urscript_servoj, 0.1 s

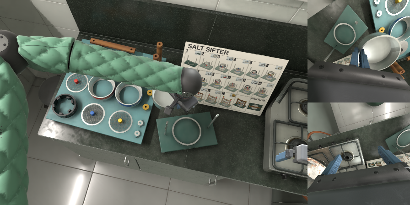R joints 102 82 -102 131 -89 89 -131, 548 -424 303, 0 0 -100, 0 100 0, 110. L joints 99 27 -107 111 90 -77 46, 682 -10 236, 3 5 -100, 60 79 6, 5. Torso joints 799. Camera 333 3 1088, 37 9 -93, 24 -97 0
servoj([1.7823, 1.4285, -1.7754, 2.2874, -1.5516, 1.5537, -2.2854]) # right
rq_move(0) # right
servoj([1.7340, 0.4712, -1.8754, 1.9376, 1.5779, -1.3478, 0.7985]) # left
rq_move(242) # left
set_torso([0.799])

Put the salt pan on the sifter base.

servoj([1.7852, 1.4279, -1.7731, 2.2870, -1.5480, 1.5569, -2.2851]) # right
servoj([1.7418, 0.3896, -1.8564, 1.9376, 1.6005, -1.3580, 0.9054]) # left
rq_move(255) # left
set_torso([0.797])
